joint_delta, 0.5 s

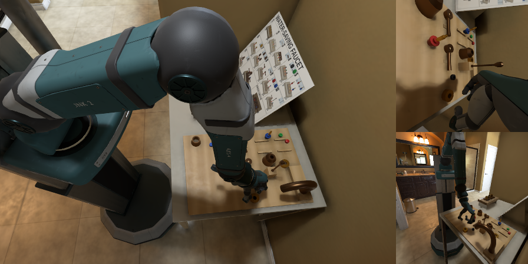R joints -6 57 113 -29 -56, 584 36 69, 29 -47 -84, 65 73 -19, 19, tips 16 22 107, 17 68 107, 6 44 74. Torso joints 818. Base. Camera 408 -140 772, -10 46 -88, 97 26 2

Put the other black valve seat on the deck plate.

R489528459520726493t501503500i500501500m500500501 B500500500
